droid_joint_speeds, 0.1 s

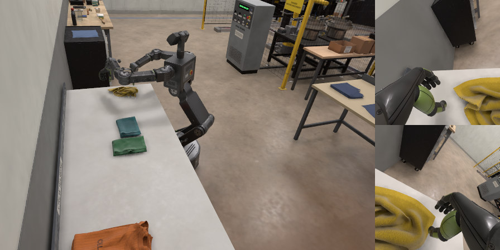R joints 88 -11 -98 74 67 -107 135, 466 81 888, -3 4 -100, 61 -79 -5, 47, tips 15 16 124, 21 78 125, 4 78 125, -13 79 122, -28 81 109. L joints 89 53 -86 88 72 -63 32, 597 284 961, -3 0 -100, -99 12 3, 44, tips 15 -17 124, 21 -76 125, 4 -77 125, -13 -77 121, -28 -79 109. Torso joints 384. Base. Camera -919 1856 2001, 33 -75 -58, -89 -45 8

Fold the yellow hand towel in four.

[-0.16, -0.03, -0.10, -0.10, -0.13, 0.12, 0.01, 0.50, 0.000, 0.000, 0.000, 0.000, 0.000, 0.000, 0.000, 0.000, 0.000, 0.000, 0.000, 0.000, 0.000, 0.000, 0.000, 0.02, 0.00, 0.01, 0.00, -0.01, -0.06, 0.10, 0.54, 0.000, 0.000, 0.000, 0.000, 0.000, 0.000, 0.000, 0.000, 0.000, 0.000, 0.000, 0.000, 0.000, 0.000, 0.000, -0.010, 0.000, 0.000, 0.00]
